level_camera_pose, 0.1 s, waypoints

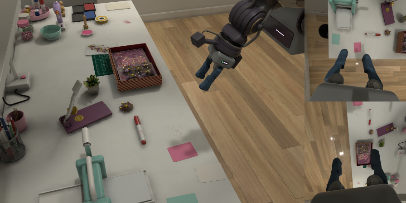R 103 286 971, -6 98 -21, -88 -15 -46, 72. L 130 432 585, -43 90 -5, -6 2 100, 36. Base. Camera 775, 0 66 76, 100 0 0
R526572493494598479412485454072 L532608396457590495494502600036 B500500500

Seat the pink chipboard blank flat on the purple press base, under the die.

L535626401444582490487503599036
